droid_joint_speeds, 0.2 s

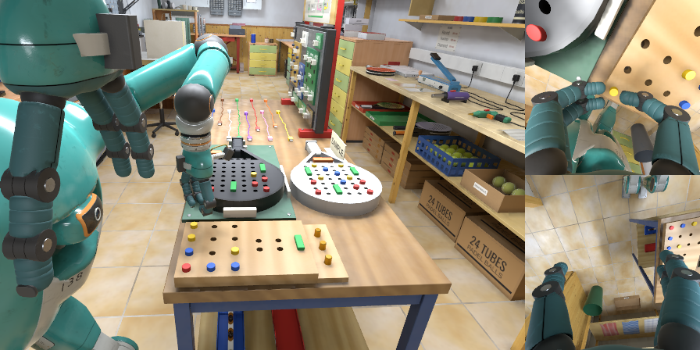R joints 22 139 41 98 -36 105 133, 353 -262 309, 0 0 -100, 0 100 0, 126, tips 0 -75 146, 12 74 147, -12 74 147. L joints 134 72 -89 138 -71 78 36, 339 133 55, 0 1 -100, 57 -82 -1, 17, tips 0 18 129, 12 -17 131, -12 -17 131. Torso joints 382. Base. Camera 485 -477 445, -2 90 -44, 100 4 4

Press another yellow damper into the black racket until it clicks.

[0.00, -0.01, 0.00, 0.00, 0.00, 0.00, 0.00, 0.00, 0.000, 0.000, 0.000, 0.000, 0.000, 0.000, 0.000, 0.000, 0.000, -0.08, -0.27, -0.06, 0.13, -0.24, -0.16, 0.57, 0.86, 0.000, 0.000, 0.000, 0.000, 0.000, 0.000, 0.000, 0.000, 0.000, 0.000, 0.000, 0.000, 0.00]
